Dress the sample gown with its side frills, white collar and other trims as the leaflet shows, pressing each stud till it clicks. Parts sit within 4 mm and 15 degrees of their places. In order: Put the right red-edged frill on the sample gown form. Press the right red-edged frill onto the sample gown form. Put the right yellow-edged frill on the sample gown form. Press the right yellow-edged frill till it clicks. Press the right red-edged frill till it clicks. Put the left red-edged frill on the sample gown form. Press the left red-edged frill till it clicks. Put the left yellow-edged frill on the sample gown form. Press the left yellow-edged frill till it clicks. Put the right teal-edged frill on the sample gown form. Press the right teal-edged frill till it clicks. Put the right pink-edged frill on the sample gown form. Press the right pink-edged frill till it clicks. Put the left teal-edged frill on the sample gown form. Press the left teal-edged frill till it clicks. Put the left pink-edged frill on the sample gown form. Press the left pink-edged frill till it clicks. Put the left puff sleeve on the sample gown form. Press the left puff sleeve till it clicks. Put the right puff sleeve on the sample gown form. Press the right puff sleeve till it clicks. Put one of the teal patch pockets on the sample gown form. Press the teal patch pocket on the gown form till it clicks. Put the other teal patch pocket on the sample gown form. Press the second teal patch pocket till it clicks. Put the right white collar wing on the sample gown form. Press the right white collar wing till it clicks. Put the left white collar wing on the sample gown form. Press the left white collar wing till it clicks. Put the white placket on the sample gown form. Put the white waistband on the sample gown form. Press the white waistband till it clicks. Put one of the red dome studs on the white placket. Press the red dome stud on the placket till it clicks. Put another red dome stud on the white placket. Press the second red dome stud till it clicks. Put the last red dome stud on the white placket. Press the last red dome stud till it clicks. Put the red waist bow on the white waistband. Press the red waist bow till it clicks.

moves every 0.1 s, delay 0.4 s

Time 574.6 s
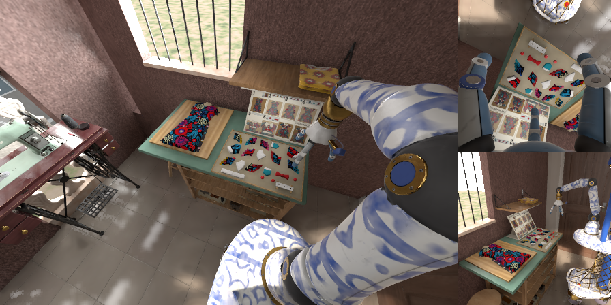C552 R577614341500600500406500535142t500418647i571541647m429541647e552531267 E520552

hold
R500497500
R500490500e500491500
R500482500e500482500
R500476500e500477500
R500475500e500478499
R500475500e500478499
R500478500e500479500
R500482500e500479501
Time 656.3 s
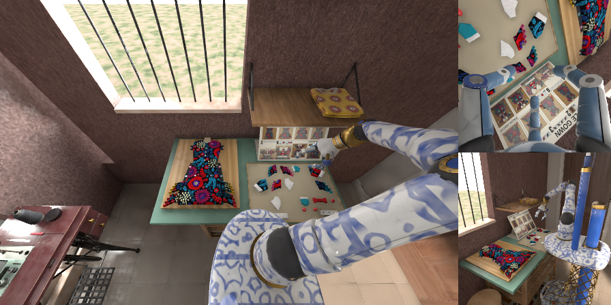C551 R590643358458589519455462581071t500456646i538522646m463522647e592550278 E500552

R520523499498504502500
R529532498496507503500
R535539497495508504500
R539543497495509504500
R539545497494509504500
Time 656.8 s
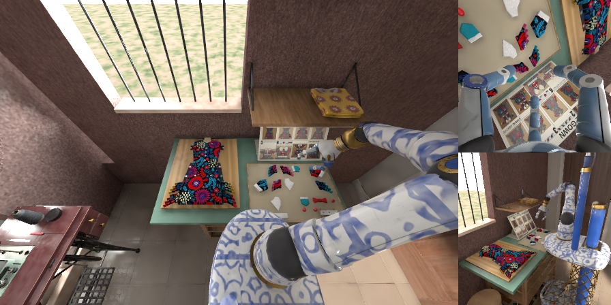C551 R593646357457589519457462582071t500456646i538522646m463522647e594552278 E500552

R540545496494510504500
R540545496494510504500
R540544496494509503500
R537542497495508503500
R533538498496507502500
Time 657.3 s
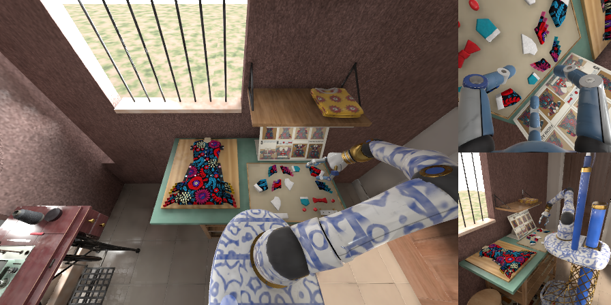C551 R612667356453586516473468591071t500456646i538522646m463522647e607569284 E500552

R524528498497505501500
R515517499498503500500
R507507499
hold
hold
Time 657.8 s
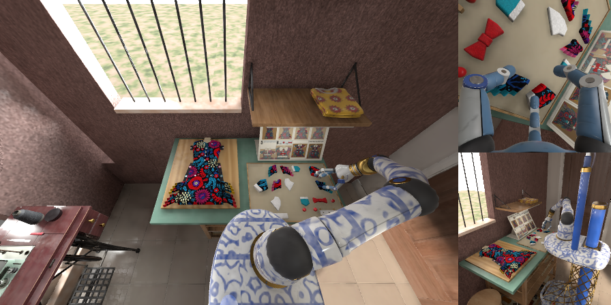C551 R631689354449585515488475596071t500456646i538522646m463522647e615594291 E500552

R500500501
hold
hold
hold
R499506499
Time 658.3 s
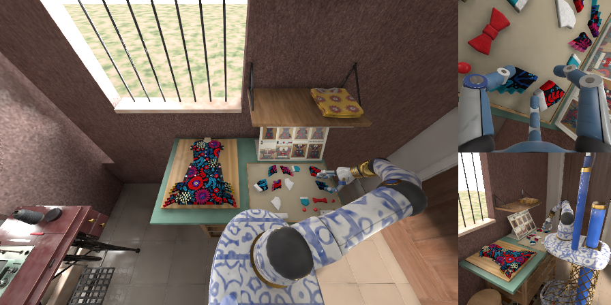C551 R633692353449585515490476597071t500456646i538522646m463522647e616599293 E500552

R499512499
R499516499499501499500
R499515499
R499509499
R499503499
Rm497499501
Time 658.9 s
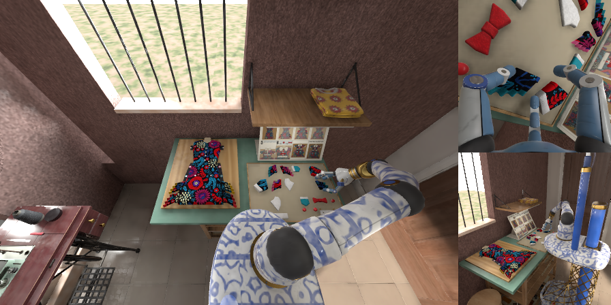C551 R633695353449585515490476597071t500456646i538522646m463522647e616601293 E500552

R499502500m496499501
Rt500502500i498499500m500497501
R499501500t500505500i496498500m503496501
R499500500
Rt500505500i496498500m503496500
R499499500t500505500i496498500m502497500
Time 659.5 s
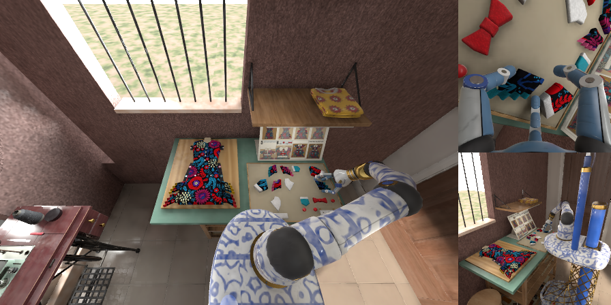C551 R633698353451586515490477597070t500457646i538522646m465523646e616602293 E500552

Rt500501500i499499500m501498500
Rt500501499i498499499m503497499
Rt500503499i497498499m505496499
R500499500
R500495500
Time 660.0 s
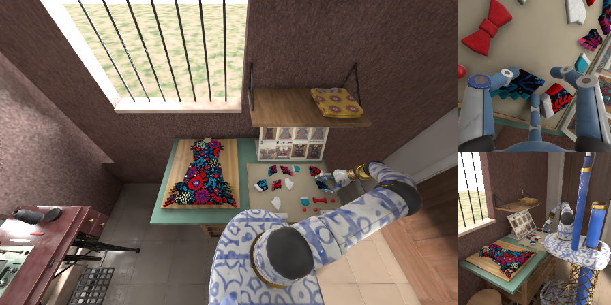C551 R633698353450586515490477597060t500462647i533519646m468520646e616602293 E500552

R500490500
R500488500
R500489500
R500492500
hold
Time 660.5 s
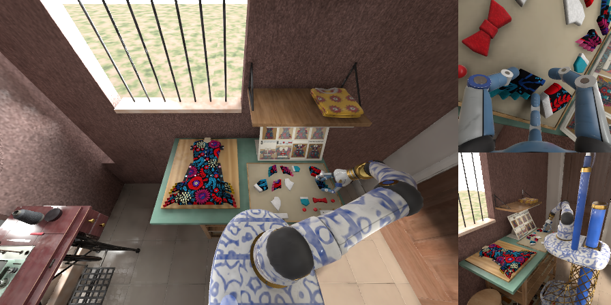C551 R633697353450585515490477597057t500462646i530517646m469520646e616602293 E500552

hold
hold
R492500501
R482500502
R467499503e498481495
R453498505499499500500e494474496
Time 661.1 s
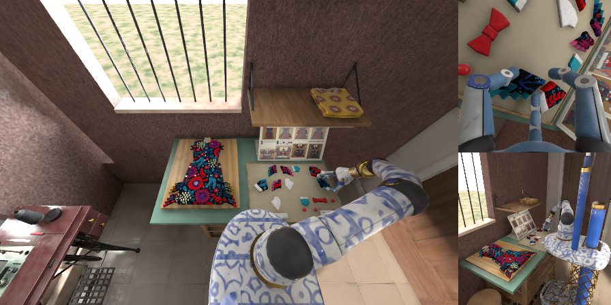C551 R633693353450585515490477597056t500462646i530517646m469520646e616598293 E500552

R442497506e491471500
R437497507499499500500e489473504
R435497507499499500500
R434497507
R434498507499499501500
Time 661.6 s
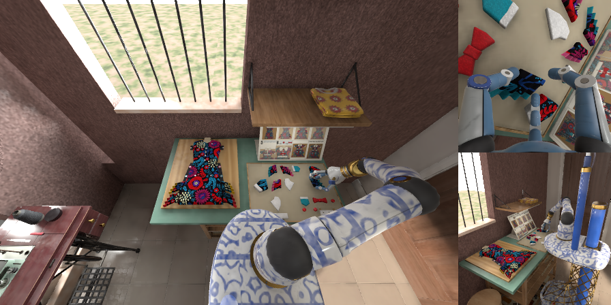C551 R620693355450586514490478597056t500462646i530517646m469520646e614591292 E500552

R434498507498499501500
R435498507
R435497507
R434497507499499501500
R435497507m502495499
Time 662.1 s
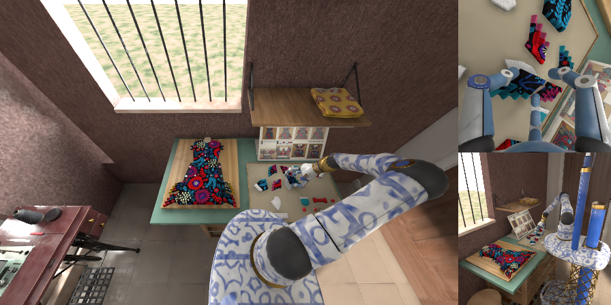C551 R586692358451586513489479597056t500462646i530517646m469520646e607578296 E500552

R435498507499499500500
R434498506499499500500
R435498507499500500500
R434498507499500500500
R435498506499500501500
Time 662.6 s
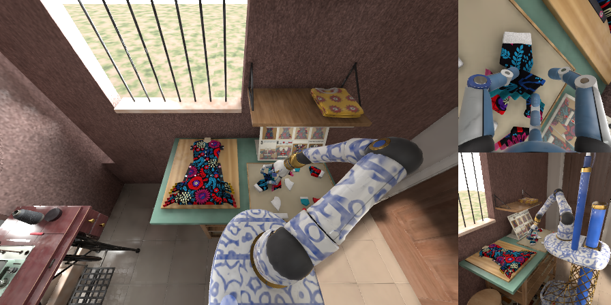C551 R552691362450586510488482597056t500462646i530517646m469520646e596572308 E500552

R436498506499499501500
R439498506m504497499
R444498505499500500500
R460498504
R476498502
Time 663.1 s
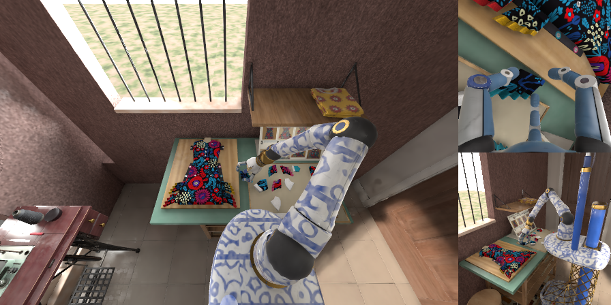C551 R518690366450587508487484598057t500462646i530517646m468519646e578570323 E500552

R489499501
hold
hold
R500500500
hold
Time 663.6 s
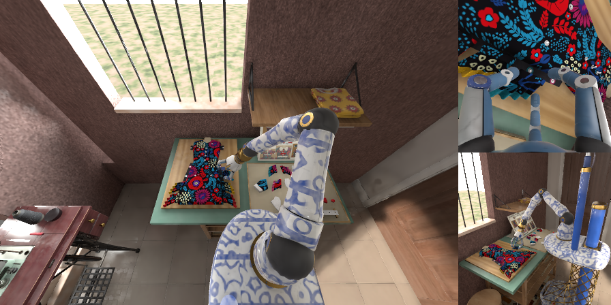C551 R494689368450587506486485598056t500462646i530517646m469520646e561570332 E500552

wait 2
R499504499500498500500
R497509499500496500500
R497511499
R498509499500498501500
R500504500
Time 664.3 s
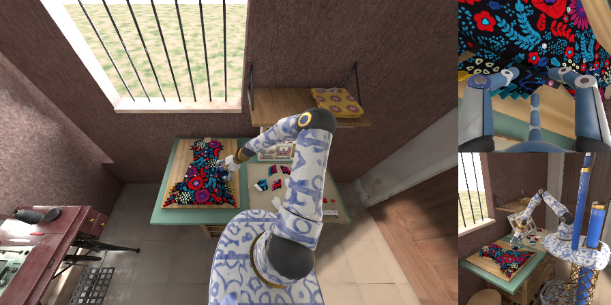C551 R493689369450586506486485598056t500462646i530517646m469520646e560570332 E500552

hold
R500500500
hold
Rt500502500m502497500
Rt500501500m501499500
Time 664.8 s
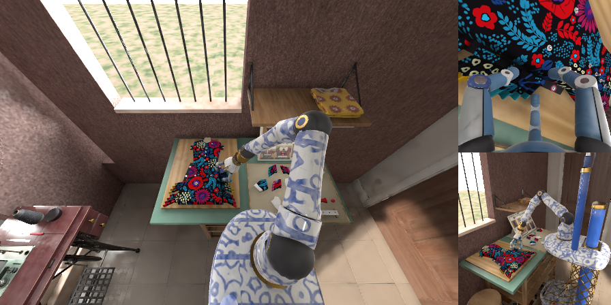C551 R492693368449586504482485597056t500462646i530517646m469520646e560574335 E500552

Rt500499500m499500500
R500500499t500499500i501501500m499501500
Rt500498500i502501500m498501500
Rt500497500i503502500m498501500
Rt500496500i504502500m497501500
Rt500495500
Rt500495500
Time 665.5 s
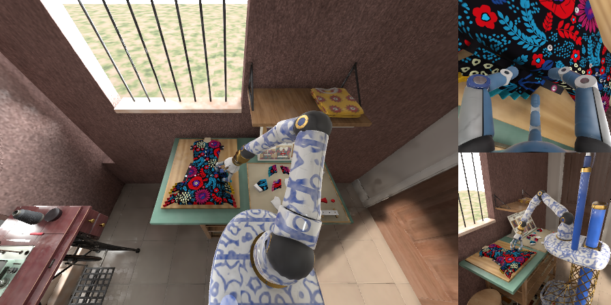C551 R492694368449586504482485597059t500461646i530517646m468521647e560574335 E500552

Rt500495500
Rt500495500
R500499499t500494501
R500498499t500494501
R500496499
R500495499
R500494500t500499500i501501500
R500493500499500498500t500503500i502501501m499500500
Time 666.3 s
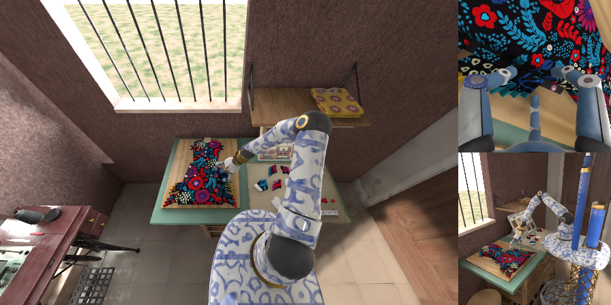C551 R492693368449586504482485597065t500459646i534519646m465522647e560574335 E500552

R503495497498499489500
R507499495497499478500t500503500i502501501
R509500494497499470500m499500500
R510498495497500467500
R510497495497500468500
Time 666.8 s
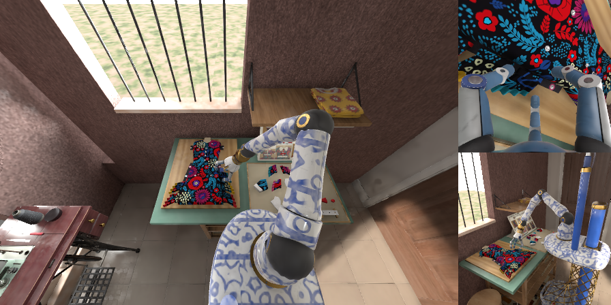C551 R492691368450586504482485597069t500455647i535520646m465522647e559571333 E500552

R509498496498500472500
R507501498499500480500
R504504499499500489500
R502506500
R500506500
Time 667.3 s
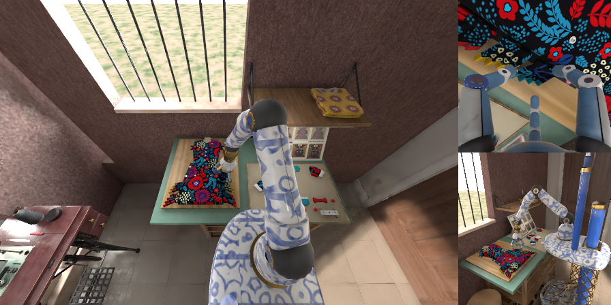C551 R498690365494600498478501598069t500457647i537521647m464521647e520560326 E500552

R500507500
R500508500
R501513499
R502516499i502502501
R503515498i504503503
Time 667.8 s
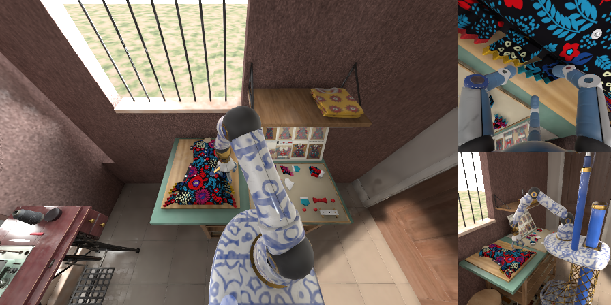C551 R500692364512599496479507597069t500457647i537521647m464521647e508563324 E500552

Ri505504505
Ri506505506
Ri507505507
R503511498t500501500i504503506m501499500
R502505499499500497500t500504499i498500504m505497499
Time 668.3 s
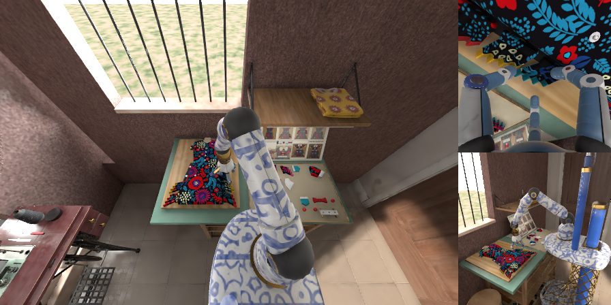C551 R499694366509600498478504598066t500457647i533519642m464521647e508564326 E500552

R501498499499500498500t500501500i503502504m500499500
R503494499i504503504m499500500
R507492500i504503503
R517491502500500501500i502501500
R530493504501501505500i499500499
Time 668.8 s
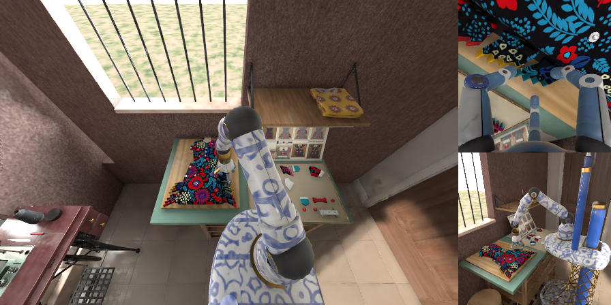C551 R499694365508600498478504598064t500459646i533519644m465521646e509563325 E500552

R546496508503501510500
R557498510504501514500
R564500511505501517500
R565500512506502519500
R565501512506502519500
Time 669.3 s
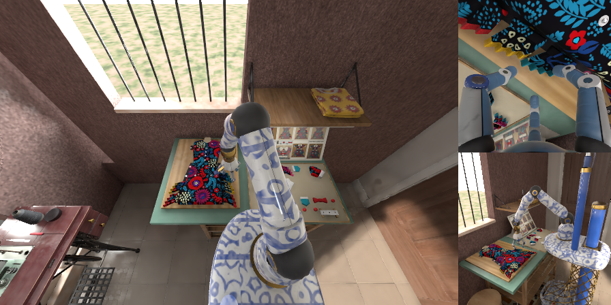C551 R506690366506600498478503598067t500459647i537521647m464520646e515560324 E500552

R565500513506501519500
R565501513506501519500
R565501512506502519500
R565502511506502519500e575546465
R565502511506501519500
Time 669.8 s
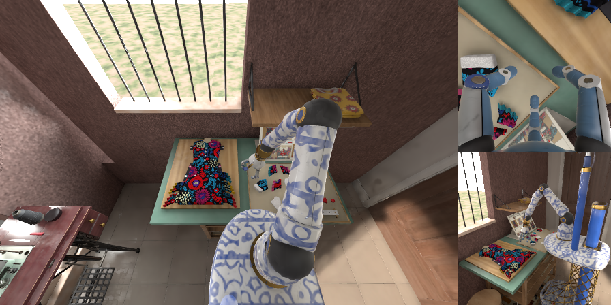C551 R536690371478597507482489598067t500459647i536521647m464520646e559560325 E500552

R562502511505501517500
R555502510504501514500
R539502507503501510500
R524502504502501506500
R511501502
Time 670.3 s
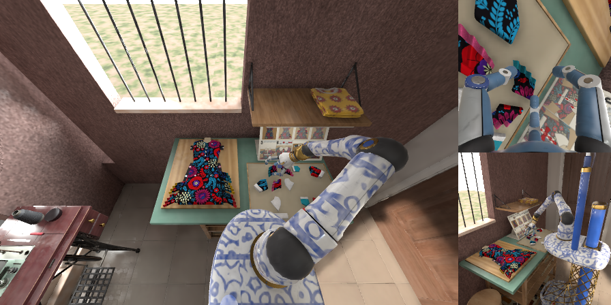C551 R569691377448584517490475596067t500459647i536521647m464521646e600580310 E500552

hold
hold
hold
hold
R505503494498498501500t500498500i502501500m498501500
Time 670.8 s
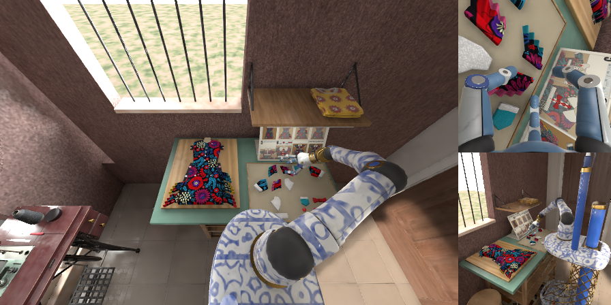C551 R587691380436574521495469595067t500459647i536521647m464521646e609595306 E500552

R511506489496497503500
R509508491497498503500
R504509496i501500500
R500508499
R499507499
R497504497
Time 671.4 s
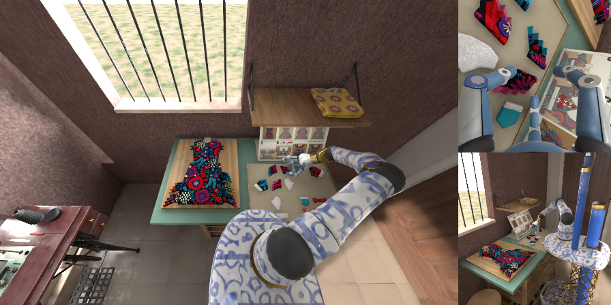C551 R589692378434573518494472596069t500457647i537522647m463521646e609597306 E500552

R494501495
R493500494
R494500494
R494500494
R494499494
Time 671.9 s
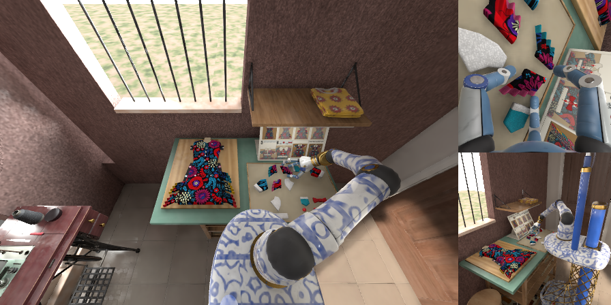C551 R590696376433573516494472596070t500457646i537522647m463522646e610600306 E500552

R494498494
R495497495
R498493498
R499490502500499500500
R494490507502499498500
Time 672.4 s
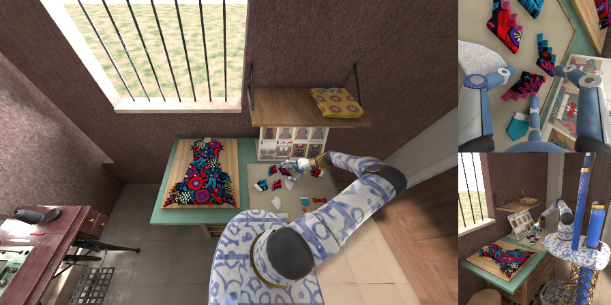C551 R586696373433573517494472596070t500457646i537522647m462521646e610598304 E500552

R490493511503500497500
R492496508503500498500
R497499503
hold
hold
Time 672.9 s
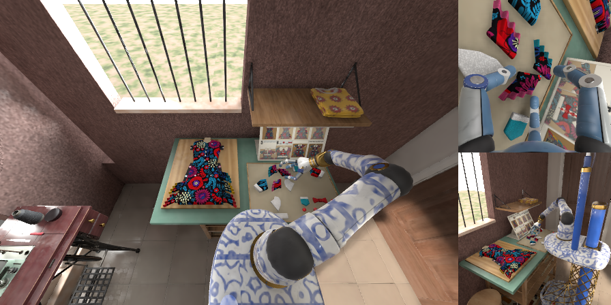C551 R584693373434573517493471596070t500457646i537522647m462521646e610594303 E500552

hold
R500500500500497500500t500502500i498499500m502499500
R501500500500494499500t500507499i491495499m508495499
R501499500499490499500t500502500i497498500m503499500
R501499501499487500500t500499500i501500500m500501500
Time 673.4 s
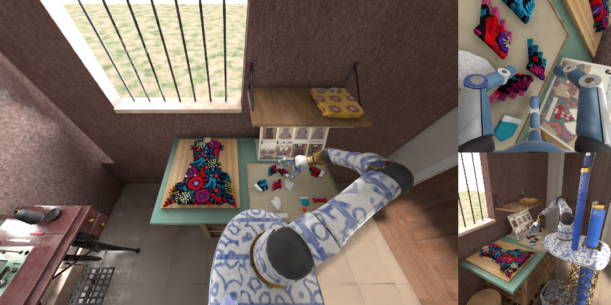C551 R582692375435574519492469595070t500457646i537522647m462521646e609592304 E500552

R500500501500487500500m497502501
R500500500500491500500
R500500499500496500500i501501500
hold
hold
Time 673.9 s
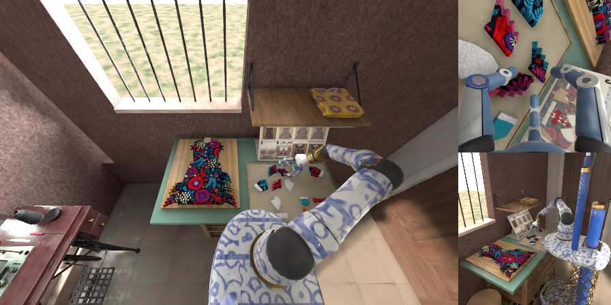C551 R583692375434574508477470593064t500459646i534519646m466520646e608595307 E500552

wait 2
R505502498498499502500t500498500i502501500m498501500
R510505496496498503500
R508507497496499502500
R502507499
R499507499
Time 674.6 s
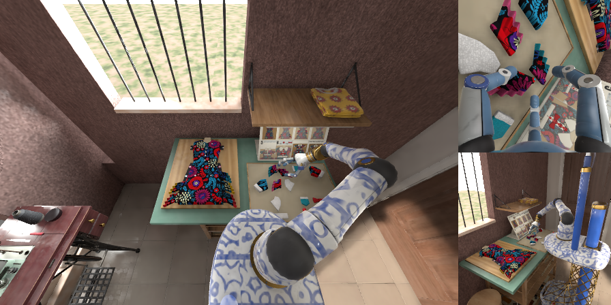C551 R583692375433574504472470591067t500459646i536520646m464521647e607597310 E500552

R500506498
R499503497
R498501495
R498499495
R499498496
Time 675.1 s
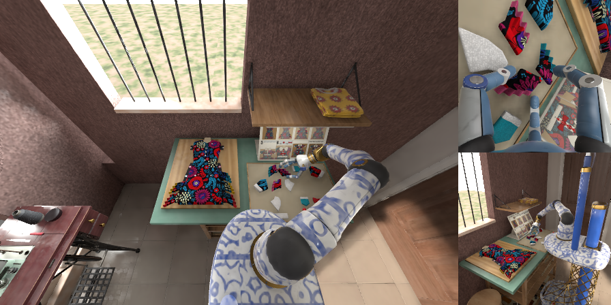C551 R585694374431573500472473592070t500457646i537521646m463522647e606602312 E500552

R499494498
R498491500501500500500
R495490503503500499500
R492492506504500498500
R493495505503500498500
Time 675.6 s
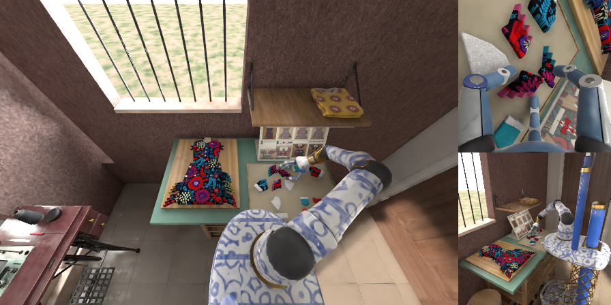C551 R584695372431573500472473592070t500457646i537521646m463522647e607601310 E500552

hold
hold
hold
hold
Rt500501500i498499500m503498499
